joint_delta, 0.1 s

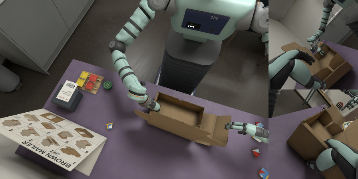R joints 54 41 -42 89 104 -85 -17, 513 -110 13, 0 -8 -100, 9 99 -7, 3, tips 12 31 103, 21 46 103, 3 48 103. L joints 50 56 -21 77 152 -100 -39, 530 243 155, 0 -42 -91, -1 91 -42, 59, tips 14 -4 105, 18 -75 106, 4 -75 105. Torso joints 210. Base. Camera 768 -76 850, -36 -19 -91, -34 94 -6

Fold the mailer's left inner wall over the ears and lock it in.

R497496498493498502493497t502530483i495492497m501493497 L486493519399563405447501t500501500i500499500m500500500 B500500500
